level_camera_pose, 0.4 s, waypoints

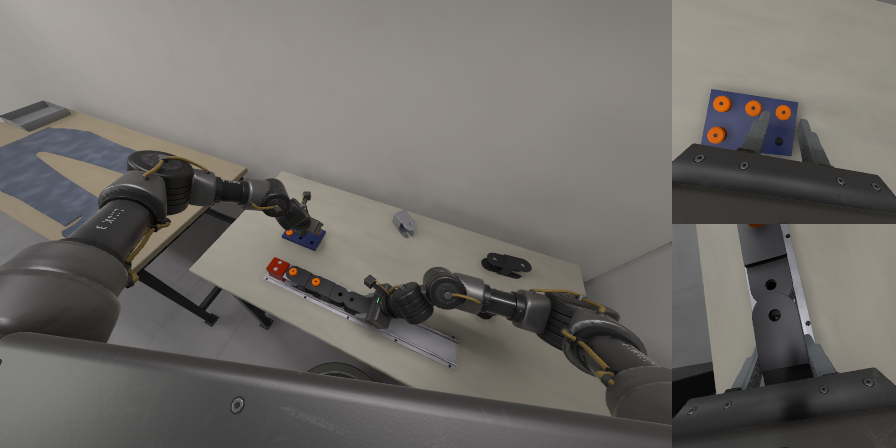R 84 709 225, -46 86 22, 42 -1 91, 52. L -83 674 507, 23 88 42, 88 0 -48, 39. Base. Camera 745, 0 79 62, 100 0 0
R521677306454586522542499591052 L479668377523588542588500452039 B500500500

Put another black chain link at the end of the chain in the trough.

R518678308454586522542500591039 L479669377
